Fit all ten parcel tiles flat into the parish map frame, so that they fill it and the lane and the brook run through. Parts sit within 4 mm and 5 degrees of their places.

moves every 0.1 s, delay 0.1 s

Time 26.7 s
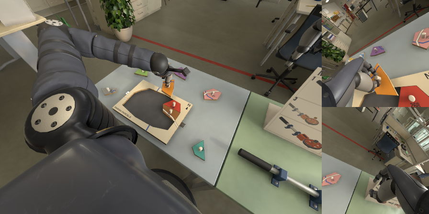C555 R596558332500600500571500571012t515528624i516566626m506543574r490540566l479539560e607530241 L507620367501600500483501401002t515464624i516439625m506456566r490459559l479459553e425551347 E545555

L487501489499459502500e533497514
L487501489499459501500e532495512
L487500489499461501500e527496510
L488501490499464501500e522500507
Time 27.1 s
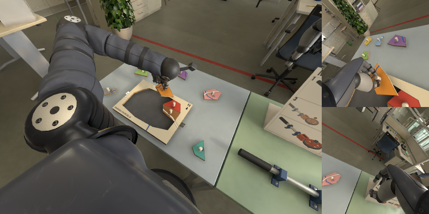C555 R596558332500600500571500571012t515528624i516566626m506543574r490540566l479539560e607530241 L501620362501600501541500409002t515464624i516439625m506456566r490459559l479459553e436549352 E545555

L491505492499471501500e520502505
L493509494499479501500
L496511497499487501500t501494499
L498512498500494501500
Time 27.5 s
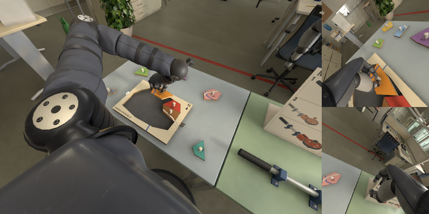C555 R596559332500600500571500571012t515528624i516566626m506543574r490540566l479539560e607530241 L498623359501600500573500431002t515464624i516439625m506456566r490459559l479459553e441551353 E545555

L499511499500498501500
L500509500
L500505500
L500502500
